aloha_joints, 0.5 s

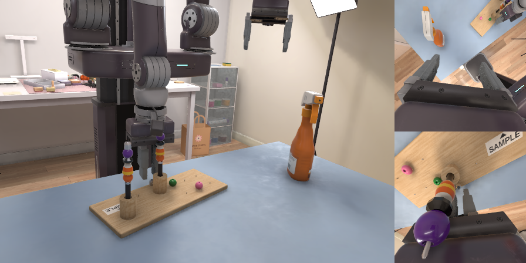R joints -5 50 16 106 1 8 -169, 406 -158 35, -1 0 -100, -12 -99 0, 18. L joints 16 -8 19 124 35 38 91, 372 198 324, 28 -29 -92, -72 -69 0, 94. Torso joints 788. Base. Camera 971 -428 330, -78 55 -30, 56 83 6
[0.287, -0.132, 0.325, 2.170, 0.609, 0.668, 1.588, 1.00, -0.087, 0.877, 0.285, 1.857, 0.016, 0.133, -2.951, 0.19, 0.788, 0.000, 0.000, 0.000]

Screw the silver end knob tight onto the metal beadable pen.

[0.287, -0.133, 0.325, 2.171, 0.609, 0.668, 1.587, 1.00, -0.081, 0.927, 0.279, 1.802, 0.013, 0.143, -2.955, 0.19, 0.788, 0.000, 0.000, 0.000]
